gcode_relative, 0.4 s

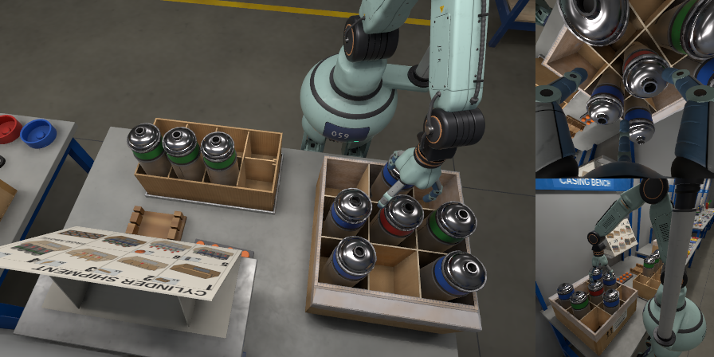R 386 110 357, -1 -1 -100, 95 30 -1, 114, tips 0 -65 147, 56 32 147, -56 32 147. Base. Camera 792 -156 1083, -47 -7 -88, -16 99 0

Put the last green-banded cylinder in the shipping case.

G91 G1 X19.6 Y105.8 Z2.2 A-0.3 B-0.3 C0.5 S114.2
